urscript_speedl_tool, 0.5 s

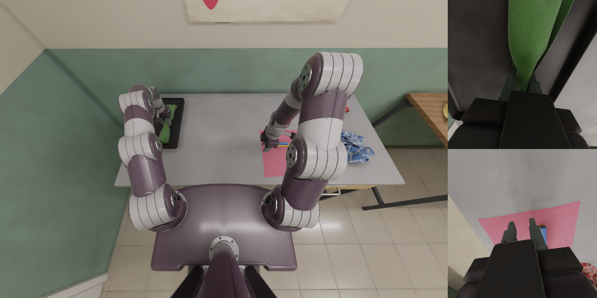R 217 678 370, 0 100 1, 1 -1 100, 30. L -351 739 572, 0 100 1, 100 0 -1, 26. Base. Head 0 62. Camera 1561, 0 88 47, 100 0 0

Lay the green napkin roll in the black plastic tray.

speedl(in_tool([0.000, 0.000, 0.000, 0.00, 0.00, 0.00]), a=5) # right
rq_move(174) # right
speedl(in_tool([0.000, -0.001, 0.001, 0.00, 0.00, 0.00]), a=5) # left
rq_move(130) # left
set_base([0.000, 0.000, 0.000])
set_head([0.00, 0.00])
